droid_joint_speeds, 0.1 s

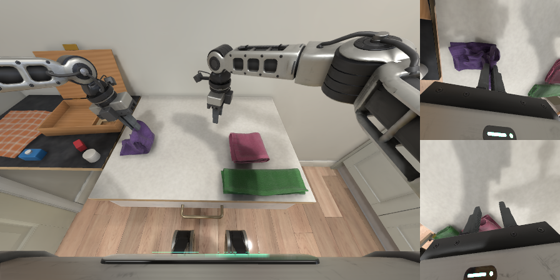R joints 91 9 -104 63 98 -78 -16, 529 -29 195, 0 1 -100, 94 -34 0, 40. L joints 106 58 -120 98 -73 63 33, 458 267 209, 4 -24 -97, -1 -97 24, 6. Torso joints 377. Base. Head 0 52. Camera 115 0 571, 62 0 -79, 0 -100 0

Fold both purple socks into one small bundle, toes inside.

[0.00, 0.00, 0.00, 0.00, 0.00, 0.00, 0.00, 0.63, -0.35, 0.44, 0.16, -0.41, 0.54, -0.07, -0.89, 0.95, 0.000, 0.000, 0.000, 0.00, 0.00, 0.00]
